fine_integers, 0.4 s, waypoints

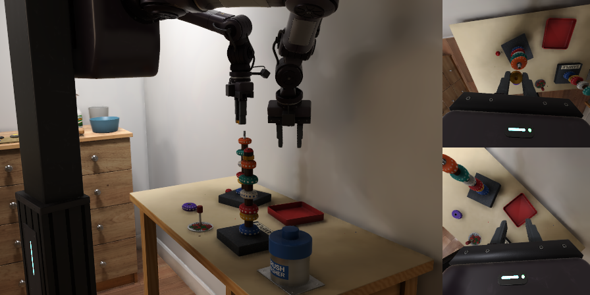R 460 -246 993, 31 21 -93, 57 -82 0, 40. L 495 -21 1032, 0 0 -100, -43 -90 0, 25. Base. Camera -467 -968 1214, 67 72 -20, 73 -68 -2
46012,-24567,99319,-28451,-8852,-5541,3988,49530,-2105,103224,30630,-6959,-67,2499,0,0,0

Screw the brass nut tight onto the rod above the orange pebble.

46008,-24622,99315,-28442,-8846,-5521,3987,50197,-3287,101937,30621,-6962,28,0,-5,-15,1
